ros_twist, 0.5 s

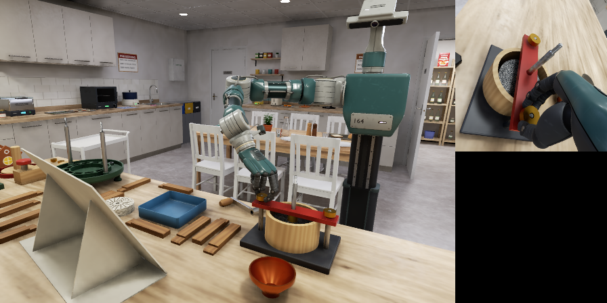R 531 -208 128, -2 0 -100, 28 96 -1, 20, tips 17 28 124, 24 61 124, 6 66 124, -10 42 56, -22 41 51. Base. Camera 1244 95 447, -83 -50 -24, -51 86 1

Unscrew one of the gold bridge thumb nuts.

twist: {linear: {x: 0.003, y: -0.004, z: 0.001}, angular: {x: 0.03, y: -0.01, z: 2.07}}
gripper: {position: 0.006}
thumb: {thumb_x: -0.009, thumb_y: -0.033, thumb_z: 0.016}
index: {index_x: 0.003, index_y: 0.017, index_z: 0.007}
middle: {middle_x: 0.002, middle_y: 0.017, middle_z: 0.009}
ring: {ring_x: 0.001, ring_y: 0.002, ring_z: -0.002}
little: {little_x: 0.000, little_y: 0.000, little_z: 0.000}
cmd_vel: {linear: {x: 0.000, y: 0.000}, angular: {z: 0.000}}
